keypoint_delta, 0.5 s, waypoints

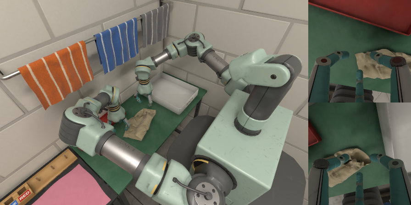R -70 718 711, 0 100 0, 100 0 1, 56, tips 0 -36 146, 31 18 146, -31 18 146. L -206 729 533, 1 100 0, -13 0 99, 56, tips 0 36 147, 31 -18 147, -31 -18 147. Base. Camera 1625, -2 72 70, 100 3 0

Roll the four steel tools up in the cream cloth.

R494504496500500528499500471t500500500i501500500m499500500 L505504505475499488523500513t500500500i500500500m500500500 B500500500
